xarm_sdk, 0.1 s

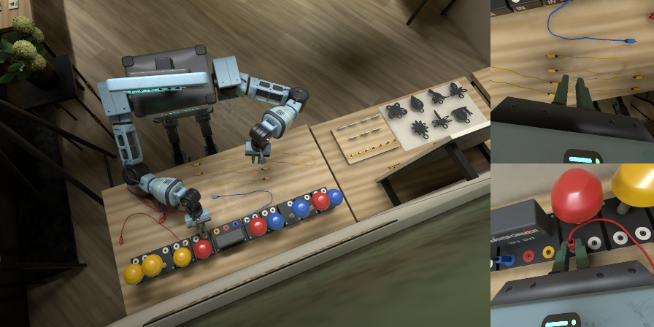R 680 -16 873, 67 7 -73, 11 -99 1, 13. L 424 302 1003, 18 -5 -98, -29 -96 0, 16. Base. Camera 848 85 2208, -33 13 -94, 24 97 5
right.set_servo_cartesian([679.7, -15.5, 873.2, 179.6, -42.7, 6.9])
right.set_gripper_position(99)
left.set_servo_cartesian([424.2, 302.1, 1003.4, -179.7, -10.7, -16.6])
left.set_gripper_position(120)
base.move(0.0, 0.0, 0.0)

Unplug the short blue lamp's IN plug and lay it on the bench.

right.set_servo_cartesian([679.8, -16.4, 865.4, 179.7, -42.9, 6.9])
right.set_gripper_position(0)
base.move(0.0, -0.1, 0.0)
